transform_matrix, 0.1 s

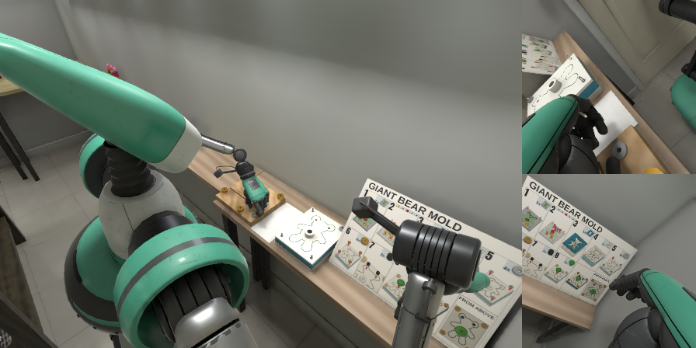R 338 -400 369, 0 0 -100, 100 0 0, 96, tips 15 -12 123, 21 106 124, 4 106 125, -13 107 122, -28 104 102. L 380 204 43, 1 0 -100, -1 100 0, 17, tips 17 -24 106, 17 -69 108, 6 -43 74, -10 -40 66, -22 -39 59. Base. Camera -12 -479 810, 42 68 -60, 83 -55 -3
right matrix: -0.001 1.000 0.001 0.338 1.000 0.001 0.001 -0.400 0.001 0.001 -1.000 0.369; gripper: 0.096; thumb: 0.015 -0.012 0.123; index: 0.021 0.106 0.124; middle: 0.004 0.106 0.125; ring: -0.013 0.107 0.122; little: -0.028 0.104 0.102
left matrix: -1.000 -0.007 0.007 0.380 -0.007 1.000 0.003 0.204 -0.007 0.003 -1.000 0.043; gripper: 0.017; thumb: 0.017 -0.024 0.106; index: 0.017 -0.069 0.108; middle: 0.006 -0.043 0.074; ring: -0.010 -0.040 0.066; little: -0.022 -0.039 0.059
base: 0.000 0.000 0.000

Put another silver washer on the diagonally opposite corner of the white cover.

right matrix: -0.001 1.000 0.000 0.338 1.000 0.001 0.001 -0.400 0.001 0.000 -1.000 0.369
left matrix: -1.000 -0.001 0.002 0.380 -0.001 1.000 -0.001 0.205 -0.002 -0.001 -1.000 0.039; thumb: 0.017 -0.024 0.107
